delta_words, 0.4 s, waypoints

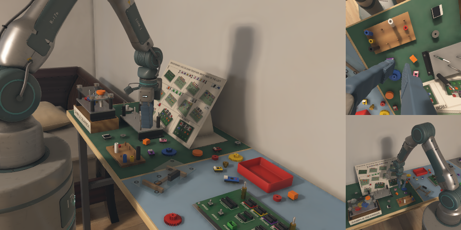R -70 456 1130, 1 100 1, 12 -1 99, 21. Base. Camera 1363, 2 35 94, 100 -5 0

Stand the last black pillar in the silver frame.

R left 23 down 29 near 90 tipleft 1
